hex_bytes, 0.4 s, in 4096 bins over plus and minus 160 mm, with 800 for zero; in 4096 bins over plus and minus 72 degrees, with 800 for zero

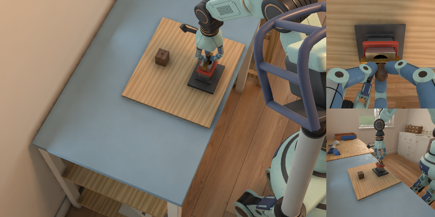R 128 1463 955, 3 100 -1, 81 -2 59, 13, tips 0 -14 147, 14 7 146, -13 7 147. Base. Camera 2392, -2 89 46, 100 2 0

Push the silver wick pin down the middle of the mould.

8027FE827800800800FFF8008008007F680D7F7800800800800800800
